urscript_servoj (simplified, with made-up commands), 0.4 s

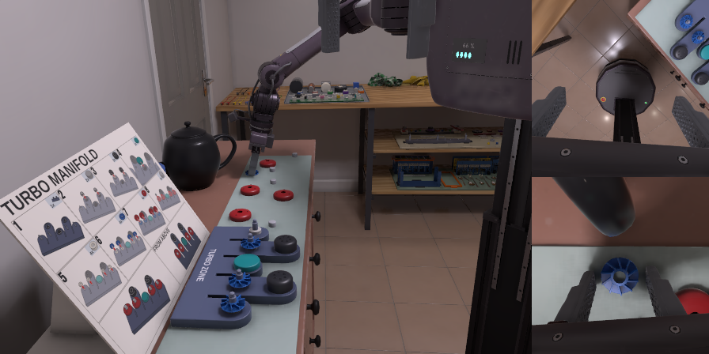R joints 90 119 -123 90 -43 -2 97, 201 -669 22, 20 -14 -97, -58 -81 0, 51. L joints 147 9 -131 82 -73 59 151, 506 85 436, 0 0 -100, 0 -100 0, 110. Torso joints 874. Camera 861 425 475, -51 -79 -35, -83 56 -5
right: servoj([1.5705, 2.0699, -2.1428, 1.5696, -0.7544, -0.0269, 1.6885])
right: rq_move(137)
left: servoj([2.5703, 0.1561, -2.2890, 1.4394, -1.2818, 1.0302, 2.6309])
left: rq_move(0)
set_torso([0.874])

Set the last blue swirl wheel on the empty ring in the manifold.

right: servoj([1.5708, 2.0683, -2.1490, 1.5689, -0.7489, -0.0261, 1.6895])
right: rq_move(176)
